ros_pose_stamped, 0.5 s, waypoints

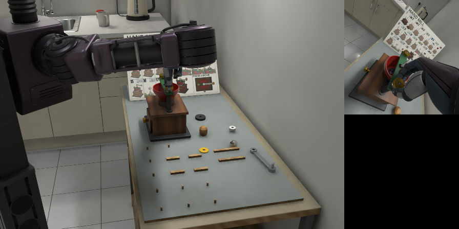R 438 -137 209, -1 -1 -100, 68 73 -2, 19, tips 12 22 104, 21 54 105, 5 55 105, -8 33 51, -18 33 46. Base. Camera -318 -889 656, 63 62 -46, 70 -72 0
pose: {position: {x: 0.4378, y: -0.1366, z: 0.2091}, orientation: {x: -0.367, y: -0.930, z: 0.007, w: 0.002}}
gripper: {position: 0.0193}
thumb: {thumb_x: 0.0124, thumb_y: 0.0224, thumb_z: 0.1041}
index: {index_x: 0.0206, index_y: 0.0541, index_z: 0.1049}
middle: {middle_x: 0.0052, middle_y: 0.0546, middle_z: 0.1048}
ring: {ring_x: -0.0080, ring_y: 0.0334, ring_z: 0.0515}
little: {little_x: -0.0179, little_y: 0.0335, little_z: 0.0465}
base: {forward: 0.0000, left: 0.0000, turn_left: 0.000}

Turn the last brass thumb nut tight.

pose: {position: {x: 0.4381, y: -0.1371, z: 0.2100}, orientation: {x: -0.781, y: -0.624, z: 0.006, w: 0.001}}
gripper: {position: 0.0047}
thumb: {thumb_x: 0.0155, thumb_y: 0.0384, thumb_z: 0.1001}
index: {index_x: 0.0191, index_y: 0.0463, index_z: 0.1024}
middle: {middle_x: 0.0049, middle_y: 0.0466, middle_z: 0.1015}
ring: {ring_x: -0.0080, ring_y: 0.0333, ring_z: 0.0485}
little: {little_x: -0.0179, little_y: 0.0348, little_z: 0.0435}
